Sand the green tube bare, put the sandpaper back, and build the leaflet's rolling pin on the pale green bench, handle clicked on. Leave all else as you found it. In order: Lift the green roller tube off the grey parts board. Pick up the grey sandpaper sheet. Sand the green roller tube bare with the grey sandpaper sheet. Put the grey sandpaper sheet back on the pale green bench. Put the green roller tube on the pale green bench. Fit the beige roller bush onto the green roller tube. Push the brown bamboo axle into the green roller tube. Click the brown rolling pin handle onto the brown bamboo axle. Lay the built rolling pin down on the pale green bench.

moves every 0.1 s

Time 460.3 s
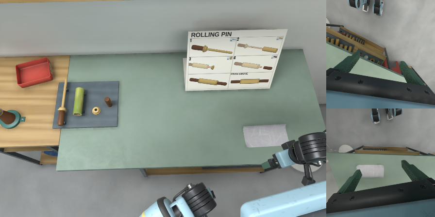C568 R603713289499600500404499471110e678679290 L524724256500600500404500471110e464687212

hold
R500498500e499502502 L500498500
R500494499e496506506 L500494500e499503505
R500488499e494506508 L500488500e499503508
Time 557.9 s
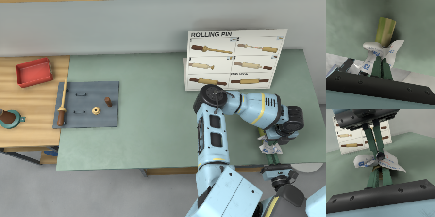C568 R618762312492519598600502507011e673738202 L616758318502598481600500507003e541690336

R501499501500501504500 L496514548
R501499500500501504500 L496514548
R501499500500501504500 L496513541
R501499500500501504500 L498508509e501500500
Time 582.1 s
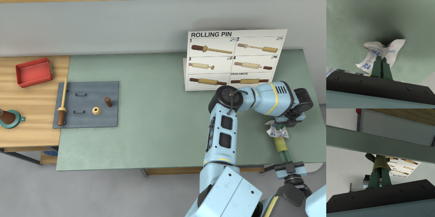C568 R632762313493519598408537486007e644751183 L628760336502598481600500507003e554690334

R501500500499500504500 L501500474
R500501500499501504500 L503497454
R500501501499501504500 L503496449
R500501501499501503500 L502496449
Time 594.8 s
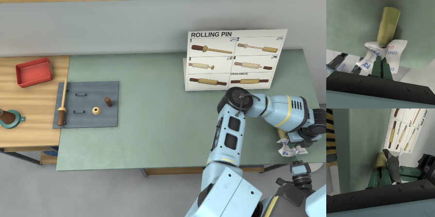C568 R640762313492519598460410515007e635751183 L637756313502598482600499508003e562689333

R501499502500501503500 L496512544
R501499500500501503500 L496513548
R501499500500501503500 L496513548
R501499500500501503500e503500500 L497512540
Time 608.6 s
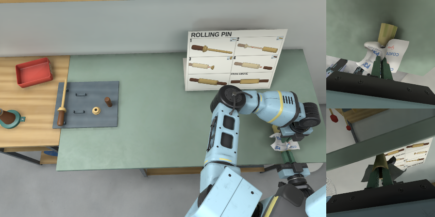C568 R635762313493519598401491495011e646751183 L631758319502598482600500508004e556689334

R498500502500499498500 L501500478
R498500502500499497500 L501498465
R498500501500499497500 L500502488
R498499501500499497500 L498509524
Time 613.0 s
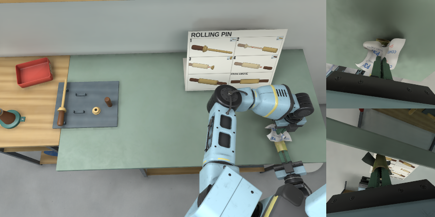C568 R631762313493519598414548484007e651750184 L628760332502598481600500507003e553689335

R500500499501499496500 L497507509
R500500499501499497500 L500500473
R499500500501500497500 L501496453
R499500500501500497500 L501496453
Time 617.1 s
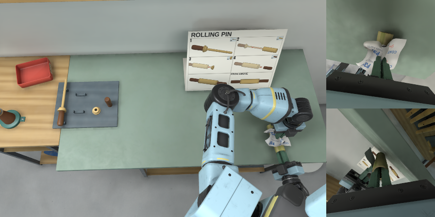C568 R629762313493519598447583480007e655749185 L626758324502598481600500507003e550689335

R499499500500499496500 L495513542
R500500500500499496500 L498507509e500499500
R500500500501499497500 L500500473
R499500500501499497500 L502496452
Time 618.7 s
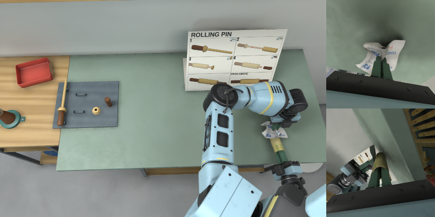C568 R628762313492520598468592479007e658748187 L624760332502598481600499508003e549688336

R500500500501500496500 L500496452
L500499469
L499502487
hold
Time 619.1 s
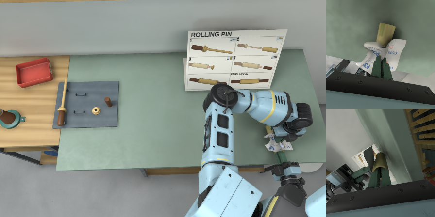C568 R627762312493519598471594480007e657748186 L625758319502598482600499508003e549688336

hold
hold
L499503495
R501499502500500499500 L500500478
R500499502500499497500 L500498466
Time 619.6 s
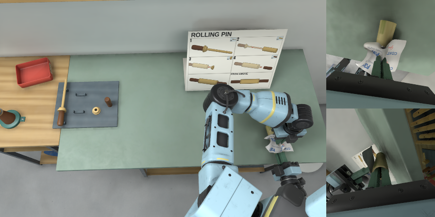C568 R627762312493519598472594480007e658748186 L625757316502598482600499508003e550688336

R500499501500499496500 L498503491e502499500
R500499502500499496500 L497509524
R500499502500500497500 L495513545
R500499501500500497500 L494513548
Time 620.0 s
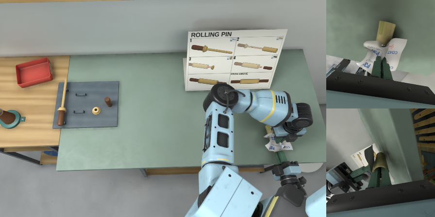C568 R627762313492519598478595480007e659748187 L625758321502598481600499507003e549688336

R500499500500499496500 L494514549
R500500500500499496500 L495513542
R500500499501500497500 L497506508
R500500499501500496500 L499500474
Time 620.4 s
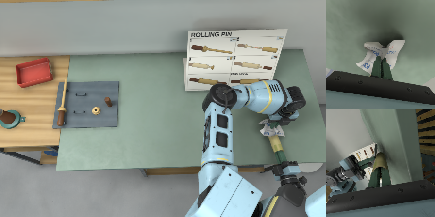C568 R627762313492519598483596480007e660747188 L623761335502598481600500508003e548689336

R500500500501499496500 L501496454e499498501
R500500501500499496500 L501495449
R500499501500500497500 L501495449
R500500501500500497500 L500496455
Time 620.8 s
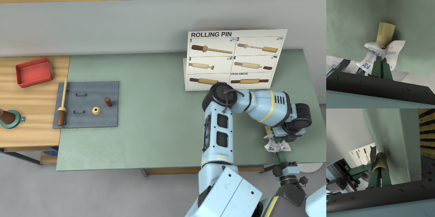C568 R627762312492519598489597480007e660747188 L624757316502598482600499508003e549688336

R500500501500500496500 L498502488
R500499502500499496500 L496509525
R500499502500499496500 L495512545
R499499501500500496500 L494513549
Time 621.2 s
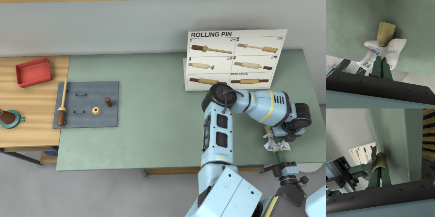C568 R626762313492519598495598481007e661747188 L623758321502598481600499507003e548688336

R499499500500500497500 L495513548
R500500500500499497500 L495512541e502500500
R500500500500499496500 L498507509
R499500500501499496500 L500500474
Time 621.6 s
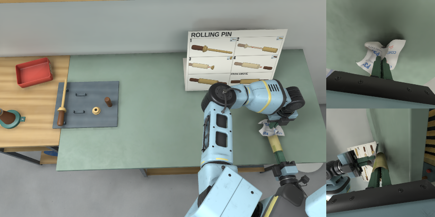C568 R626762313492520598500598480007e662746189 L622761335502598481600500508003e548688336

R499500500501500496500e503499502 L501496453
R499500500500500497500e504498503 L501496448
R500500501500499497500 L502495448
R500500501500499497500 L501497456
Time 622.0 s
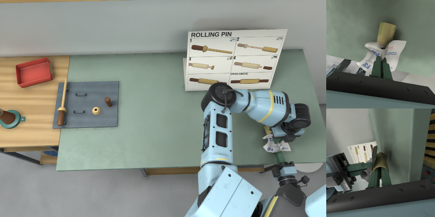C568 R626762312493519598505598481007e663746190 L623757316502598482600499508003e548688336

R499500501500499496500 L499503489
R499499501500499496500 L497509524
R499499502499499496500 L495512545
R498499501499499496500 L496513549
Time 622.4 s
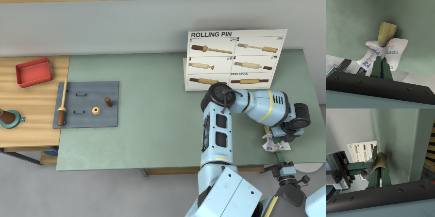C568 R626762313493519598511598482007e664746190 L622758321502598481600500507003e547688336

R498500500500499496500 L496514549e499500500
R499500499500499497500 L495513542
R499500500500499497500 L497506509
R499500500501499497500 L499500473
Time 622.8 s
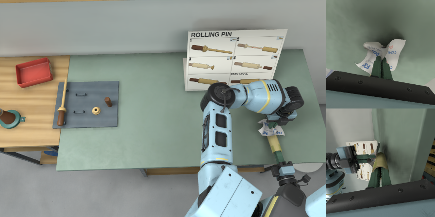C568 R625762313493520598517597482007e665745191 L621761335502598481600500508003e547688336

R499500500501498497500 L501496453
R499500500500498496500 L501495449
R499500501500499496500 L501495449
R499500501500499497500 L501497456e507500499
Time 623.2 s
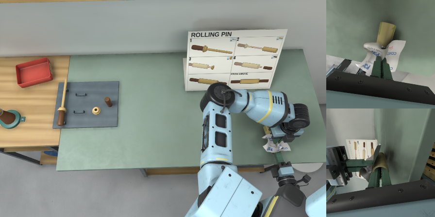C568 R625762312493519598523596483007e665745191 L622757316502598482600499508003e547688336

R500500501500499497500 L499503490
R500499502500499496500 L497509525
R500499502499499496500 L495512545
R500499501499499496500 L494513548
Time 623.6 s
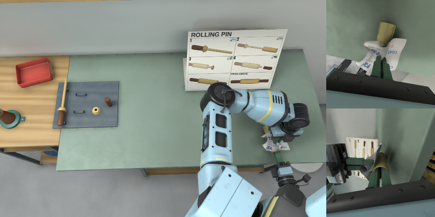C568 R625762312493519598527595484007e666744192 L622758318502598481600500507003e546688336

R499500500500499496500 L494514548
R500500500501499497500 L494513542
R500500500500499497500 L497506509
R499500500500500496500 L500500473e498498501
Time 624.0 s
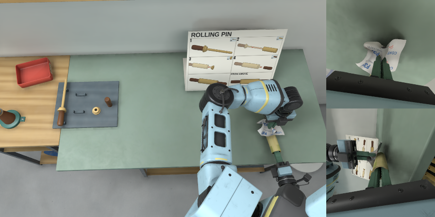C568 R624762313492519598532593484007e667744193 L620761336502598481600500508003e546688336

R499500500501500496500 L501496453
R500500500501499497500 L500496452
L500499469
L500502487
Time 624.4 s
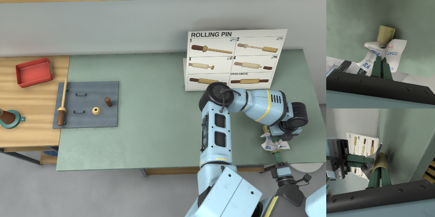C568 R624762312492519598538592486007e668744193 L621758319502598482600499508003e546687336

hold
hold
hold
hold
R500500502500500498500 L500501478
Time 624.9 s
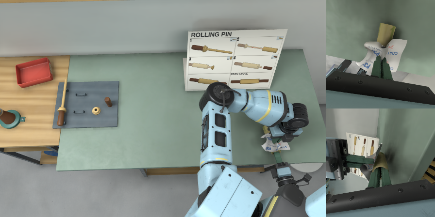C568 R624762312492519598538592486007e668744193 L621758319502598482600499507003e546687336

R500500502500500497500 L500498465
R500499502500500497500 L499503489
R500499502499500497500 L497509525
R499499502499499496500 L495512545
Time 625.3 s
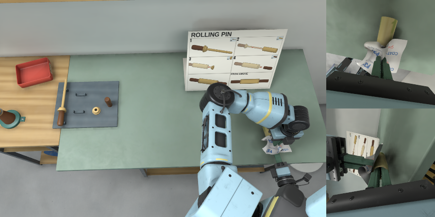C568 R624762312493519598542590486007e668744194 L621757316502598481600499507003e546688336

R499499501500499496500 L494514549
R499500500500499497500 L494514548e499500500
R499500500500500497500 L494513541
R499500500500499497500 L497507509
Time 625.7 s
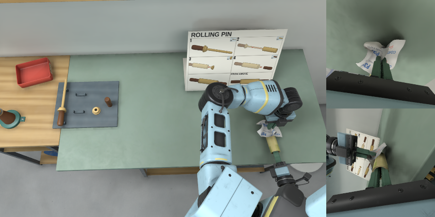C568 R623762313493519598547587486007e669743195 L619761336502598481600500508003e545688336

R500500500501499497500 L500500473
R500500500501499497500 L501496453
R499500500500499496500 L501495448
R499500501500499496500 L501496449
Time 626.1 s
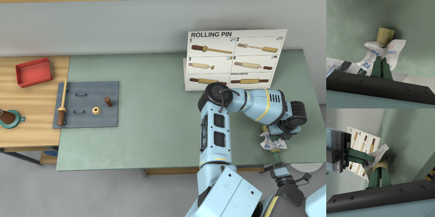C568 R623762312492519598552584488007e669743195 L620758318502598482600499508003e545688336

R500500501500500497500 L501497456e508500499
R500500501500500497500 L498503489
R500499502499499496500 L497509524
R499499502499499496500 L495513546
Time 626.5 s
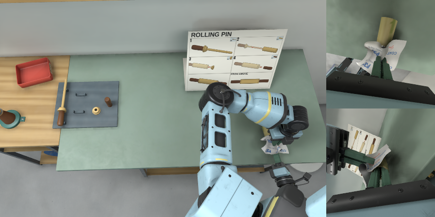C568 R623762312493519598557581489007e670742195 L620758318502598481600499507003e545687336

R499500500500499497500 L495514548
R499500500500499497500 L495514548
R499500500500499497500 L495513542
R499500500500499496500 L497507509
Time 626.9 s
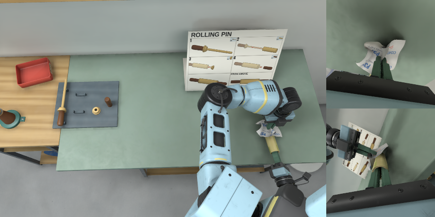C568 R623762312493519598560579489007e670742196 L619761335502598480600500507003e544688336

R499500500500499496500 L500500473e498498501
R500500500500499497500 L501496453
R500500500500499497500 L501496449
R499500501500499497500 L502496449
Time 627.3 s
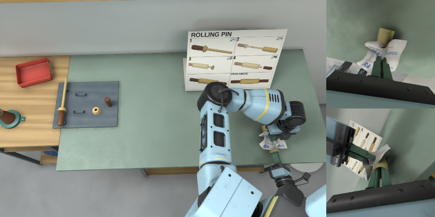C568 R623762312493519598565575490007e671741196 L619758318502598482600500508003e544687337

R499500502500499496500 L501497455
R499500502500499496500 L499503489
R499499502499499497500 L497509524
R499499502499499497500 L496513546
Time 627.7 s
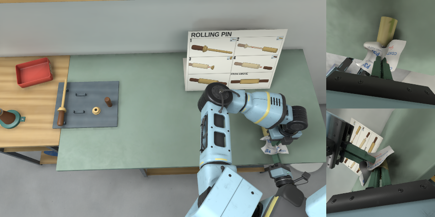C568 R622762312493519598569572492007e671741197 L620758318502598481600500507003e545688336

R499499500499499496500 L495514549
R499500500500499497500 L494514548e499500500
R500500500500499497500 L495513542
R499500500500499497500 L498507509
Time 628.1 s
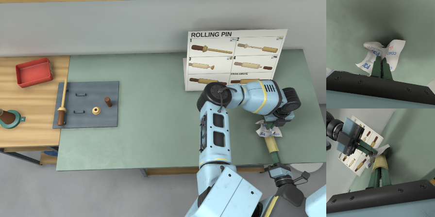C568 R622762312493519598573568492007e672740198 L618761336502598481600500508003e544687336

R499500500500499497500 L500500473
R499500500501499497500 L501496453
R499500500500499496500 L501496449
R500500501500499496500 L501496449
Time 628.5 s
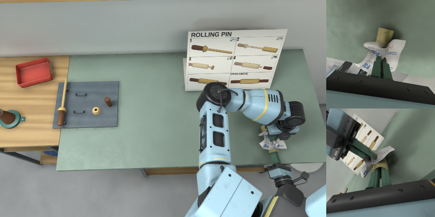C568 R621762312493519598577564493007e672740198 L619758318502598482600499508003e543687336

R500500502500499497500 L501497456e508500499
R500500502500499497500 L498503488
R500499502499499496500 L497509524
R500499502499500496500 L495512545
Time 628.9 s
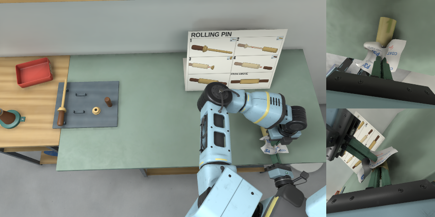C568 R621762312492519598580560495007e673739199 L619758318502598481600499507003e544687336

R500500501500500497500 L494514549
R500500500500499497500 L494514549
R500500500500499496500 L495512541
R500500500500500496500 L498506508
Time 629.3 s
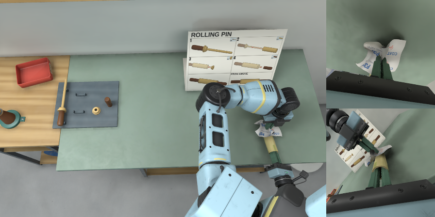C568 R621762312492519598583556495007e674739200 L617761336502598481600500508003e543688336

R500500500501500497500 L500500473e499498501
R500500500501499497500 L501496453
R500500500500499497500 L501496452
L501499469
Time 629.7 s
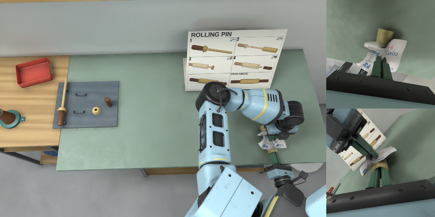C568 R621762312492519598585552497007e674739200 L618758319502598482600499507003e543687337

R500500501500500499500 L500502487
hold
hold
hold
hold
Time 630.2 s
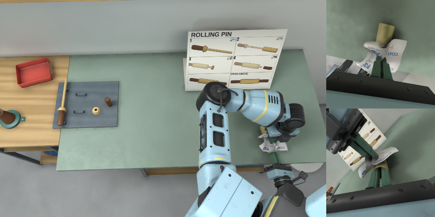C568 R621762312492519598586552497007e674739200 L618758318502598482600499507003e543687337

R500499502499500499500 L499501478
R500499502499500497500 L500498465
R500500502500500496500 L499503489
R500500502500499497500 L496510525
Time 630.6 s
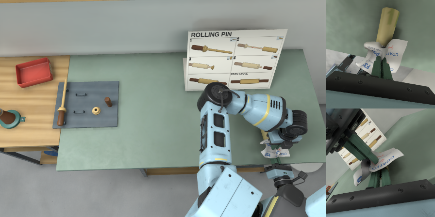C568 R621762312493518598587548497007e674739201 L619757311502598482600499507003e544687336

R499499501499499497500 L495513545
R499499501499500497500 L495514548
R499500500500500496500 L495514548e499500500
R500500500500499496500 L494513542
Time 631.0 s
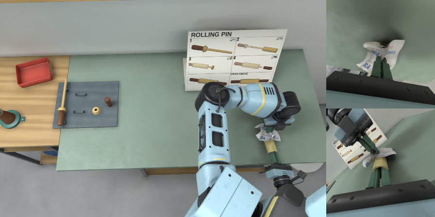C568 R620762312493519598590543498007e674738202 L617760333502598481600500507003e542687337

R500500500500499497500 L496507510
R500500500500499497500 L499501474
R500500500500499496500 L501497453
R500500500500499496500 L500496448
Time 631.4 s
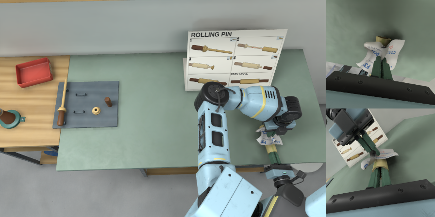C568 R620762312492519598592539500007e675737202 L617758323502598482600499508003e542687337

R500500501500500497500 L500496448
R500500502500500497500 L500497455e508501499
R500500502500500497500 L498503489e503499500
R500500502499499497500 L496510525
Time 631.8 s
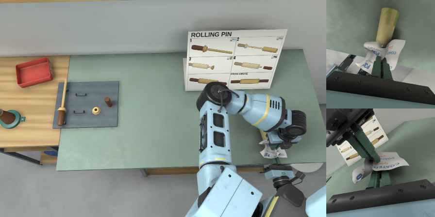C568 R620762312493518598594534501007e675737203 L618757313502598482600499507003e543687337

R500500502499499496500e504495506 L494513545
R500500501499500496500 L494514548
R500500501500500496500 L495514549
R500500500500499497500 L495513543
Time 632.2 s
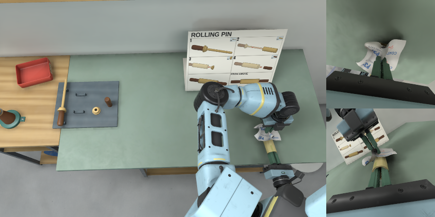C568 R620762312493519598596529502007e676736204 L615760333502598481600500507004e541687337

R500500500500499497500 L498507510
R499500500500499496500 L501501474
R499501500500500496500 L502497453
R499501501500499497500 L502496447e503500500
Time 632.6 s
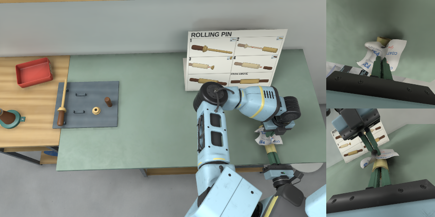C568 R619762312493519598597524502007e676735205 L616759323502598482600500508004e541687337

R499500501500499497500 L502496448e507500500
R499500501500499496500 L501497455
R499500502499499496500 L499503488
R499499502499499497500 L497509524
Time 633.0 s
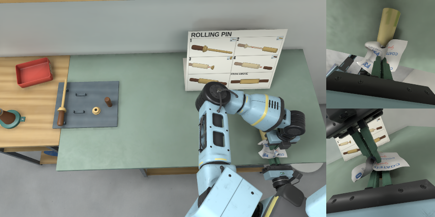C568 R619762312493519598598519504010e677735205 L617757313502598482600500507004e543687337

R499499502499499497500 L496512545
R499499501500499496500 L495514549
R498499499500499496500 L495514550
R498499499500499497500 L496513543
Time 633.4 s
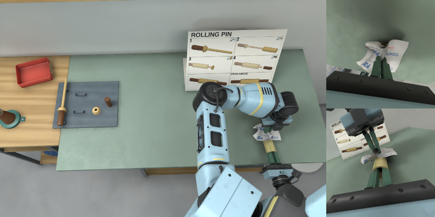C568 R619762312493520598599514504010e677734207 L614760333501598481600500507004e540687337

R499500499501499497500 L499507510
R499500499501498496500 L501501473e500498500
R499500499501498496500 L503497453
R498500501501499497500 L503496448
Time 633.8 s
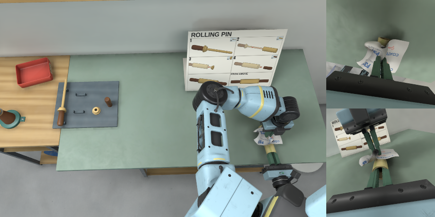C568 R619762312493519598599509505010e677734207 L615759323501598482600500508004e540686337

R498500502501499497500 L503496448
R498499502500498497500 L503496455
R498499502500498497500 L501502488
R498499502500498497500 L498508524
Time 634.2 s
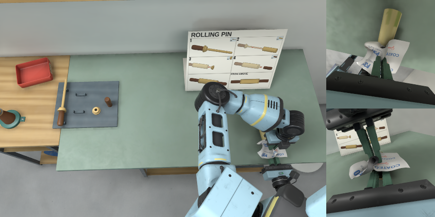C568 R619762312493519598600505506011e677734207 L616757311501598482600500507004e542687337

R497499501500498496500 L496512545
R497499500500499496500 L496513549
R497499499500499497500 L497514549e499500501
R498499499500498497500 L497513543
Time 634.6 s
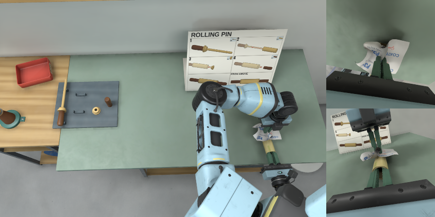C568 R618762312494520598600499506011e677733209 L614760333502598481600500507003e540687337

R498499499501498497500 L498507509
R498499499501498497500 L500500473
R498499499501498497500 L501497453
R499500501501498497500 L501497452
